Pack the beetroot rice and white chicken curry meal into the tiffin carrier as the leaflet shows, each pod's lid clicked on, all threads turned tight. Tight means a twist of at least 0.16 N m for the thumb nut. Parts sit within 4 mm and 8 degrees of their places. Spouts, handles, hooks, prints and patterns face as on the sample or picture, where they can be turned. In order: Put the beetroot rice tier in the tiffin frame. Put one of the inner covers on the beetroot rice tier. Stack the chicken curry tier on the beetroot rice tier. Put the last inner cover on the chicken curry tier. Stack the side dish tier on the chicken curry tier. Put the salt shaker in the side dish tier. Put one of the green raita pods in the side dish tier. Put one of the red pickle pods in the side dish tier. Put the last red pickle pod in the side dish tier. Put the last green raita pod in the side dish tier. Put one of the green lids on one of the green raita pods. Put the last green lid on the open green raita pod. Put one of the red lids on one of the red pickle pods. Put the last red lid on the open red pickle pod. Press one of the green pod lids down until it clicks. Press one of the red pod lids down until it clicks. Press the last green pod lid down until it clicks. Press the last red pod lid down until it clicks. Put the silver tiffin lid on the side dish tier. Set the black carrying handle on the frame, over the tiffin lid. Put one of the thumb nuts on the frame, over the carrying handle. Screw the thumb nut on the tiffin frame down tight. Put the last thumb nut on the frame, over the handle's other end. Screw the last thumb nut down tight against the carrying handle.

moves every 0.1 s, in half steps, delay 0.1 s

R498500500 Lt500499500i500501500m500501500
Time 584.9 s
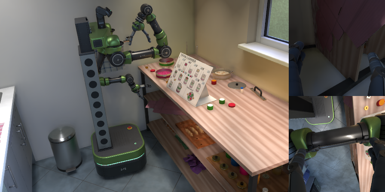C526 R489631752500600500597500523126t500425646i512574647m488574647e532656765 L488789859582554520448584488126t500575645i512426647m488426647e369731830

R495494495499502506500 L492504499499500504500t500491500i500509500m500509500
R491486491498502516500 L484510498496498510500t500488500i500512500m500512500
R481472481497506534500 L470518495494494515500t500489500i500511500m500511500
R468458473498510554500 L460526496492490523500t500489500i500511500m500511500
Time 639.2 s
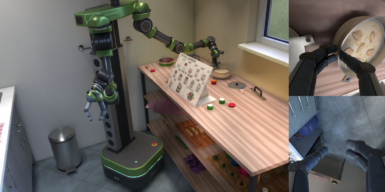C526 R426678569498586450581531550036t500473645i512526647m488526647e434697665 L649720816508596472527471408000t500507644i512493646m488494646e562666811

L468412530497486500500
L457400540499482498500
L450392546499480498500
L442388553497480500500
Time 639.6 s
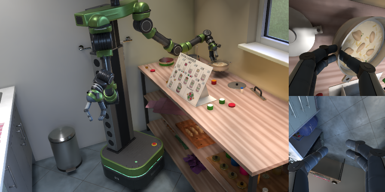C526 R426678569498586450581531550036t500473645i512526647m488526647e434697666 L644705821511596473535471411000t500507644i512493646m488494646e557670811

L439386555496480498500
L436392558496478498500
L435400559497478500500
L441418554497482500500
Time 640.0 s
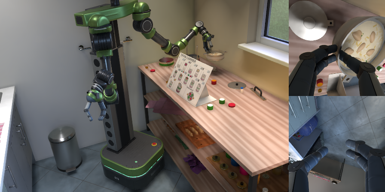C526 R426678569498586450581531550036t500473645i512526647m488526647e434697666 L633686831515595474547470417000t500507644i512493646m488494646e552673816

L453442543497486500500
L468466528
L482482513499496498500
hold
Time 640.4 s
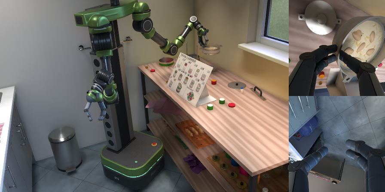C526 R426678569498586450581531550036t500473645i512526647m488526647e434697665 L626677839516596475553470421000t500507644i512493646m488494646e549672821

hold
L497496500
L497496500496500498500
hold
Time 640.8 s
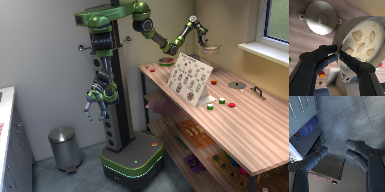C526 R426678569498586450581531550036t500473645i512526647m488526647e434697665 L626676839517596476554471421000t500507644i512493646m488494646e549672821

hold
hold
B502498502
B507493509
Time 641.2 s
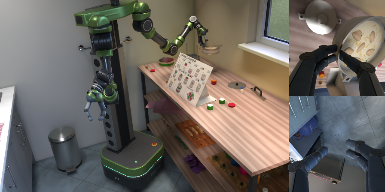C526 R426678569498586450581531550036t500473645i512526647m488526647e434697665 L626676839517595475554470421000t500507644i512493646m488494646e549672821

B515485518
B523476527
B530469536
B535463543
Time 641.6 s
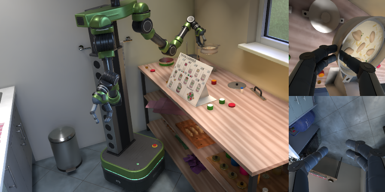C526 R439677558501586449578531555036t500473645i512526647m488526647e439697657 L621677840518595476559470425000t500507644i512493646m488494646e546672817

B540459549
B544456553
B547455556
B548454557
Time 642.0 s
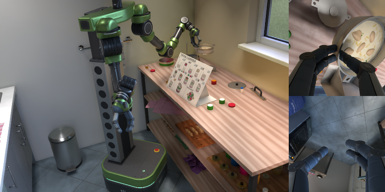C526 R472678533509586450568531566036t500473645i512526647m488526647e456697632 L609676839522595479569470434000t500507644i512493646m488494646e539672807

B547454556
B545456554
B541459550
B536464544
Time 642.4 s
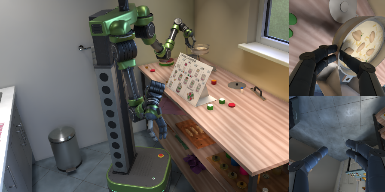C526 R513678513517587453556531577036t500473645i512526647m488526647e481697608 L597676837525595483579470447000t500507644i512493646m488494646e533672794

B530470536
B523477528
B515484520
B507491511
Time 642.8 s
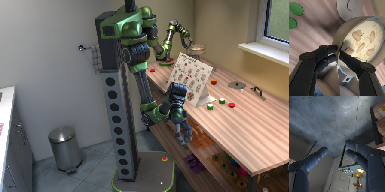C526 R539678504521587455548531582036t500473645i512526647m488526647e500697594 L590676835526595486584470455000t500507644i512493646m488494646e530672784

hold
hold
hold
hold
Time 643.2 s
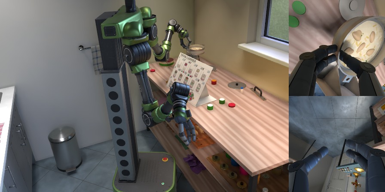C526 R541677504522586455547531582036t500473645i512526647m488526647e502697592 L588676836527595486585470456000t500507644i512493646m488494646e529672783

hold
hold
L495494497499500496500
L496494499
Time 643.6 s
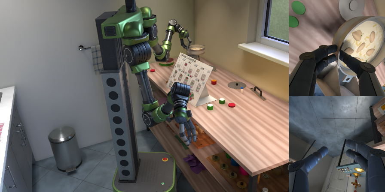C526 R542678503522586455547531583036t500473645i512526647m488526647e502697592 L589676835526595486585470456000t500507644i512493646m488494646e529672783

hold
hold
hold
L499492504500494498500
L500490516500488498500
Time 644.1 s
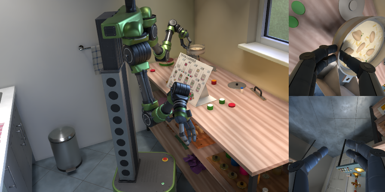C526 R542678504522586455547531582036t500473645i512526647m488526647e502697592 L589676836527595486585469456000t500507644i512493646m488494646e529672783

L503488532500478498500
L506486544499468496500
L507484552499462496500
L508484554499460496500
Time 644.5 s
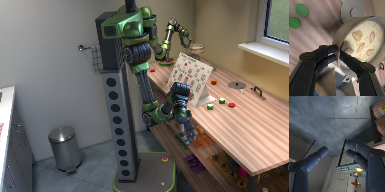C526 R542678503522586455547531582036t500473645i512526647m488526647e502697592 L590676841528595489589470467000t500507644i512493646m488494646e529671784

L508484554500460498500
L510484553500460498500
L510484555502460498500
L510484555502458498500
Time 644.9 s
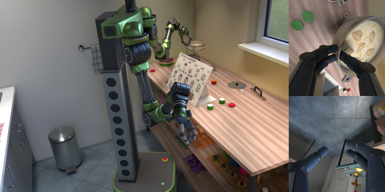C526 R542678503522586455547531582036t500473645i512526647m488526647e502697592 L592674851530595496595470490000t500507644i512493646m488494646e530669786

L508486556502458498500
L510486555502458498500
L510488555502460498500
L510486555502460498500
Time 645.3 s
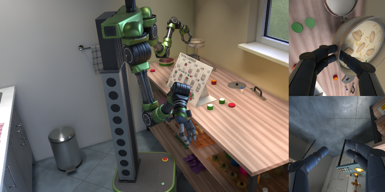C526 R542678503522586455547531582036t500473645i512526647m488526647e502697592 L594672862530595504594470514000t500507644i512493646m488494646e531667788

L508488556502460498500
L510488555502460498500
L510490555502460498500
L510492555502460498500
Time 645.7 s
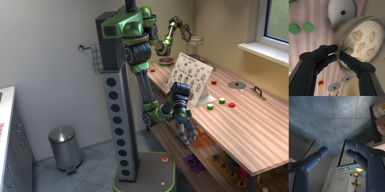C526 R542678504522586455547531582036t500473645i512526647m488526647e502697592 L596671872528595511588470537000t500507644i512493646m488494646e534663790

L510494555503458497500
L510498555503458497500
L509504551503460497500
L508510545502462498500
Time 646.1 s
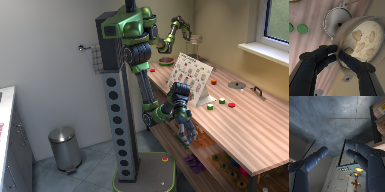C526 R542678504522586455547531582036t500473645i512526647m488526647e502697592 L598672883524595517576470558000t500507644i512493646m488494646e537658792

L505512534502470498500
L502510520504478499500
L500504508504488499500
hold
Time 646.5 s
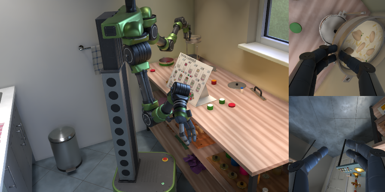C526 R542678504522586455547531582036t500473645i512526647m488526647e502697592 L600675890520596521563470572000t500507645i512493646m488494646e540655793

hold
hold
L497494497503500497500i500530482
L497494495
